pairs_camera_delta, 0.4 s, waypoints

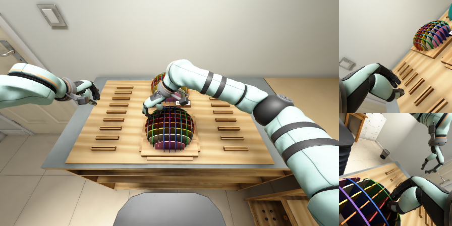R -63 13 500, -2 67 74, -98 12 -13, 10, tips 13 28 104, 17 50 104, 4 52 105. L -279 -48 466, 0 53 85, 0 85 -53, 11, tips 13 -28 104, 18 -51 105, 4 -51 105. Base. Head 0 45. Camera 1370, 0 -62 -78

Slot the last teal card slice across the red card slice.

R: position x=+0 y=-10 z=-11 grip=+1 thumb thumb_x=+0 thumb_y=-1 thumb_z=+1 index index_x=+0 index_y=+1 index_z=+1 middle middle_x=+0 middle_y=+0 middle_z=+0 | L: grip=-1 thumb thumb_x=+0 thumb_y=-1 thumb_z=-1 index index_x=+0 index_y=+0 index_z=+0 middle middle_x=+0 middle_y=+0 middle_z=-1 | base forward=+0 left=+0 turn_left=+0.0 | head pan=-0.1 tilt=-0.1
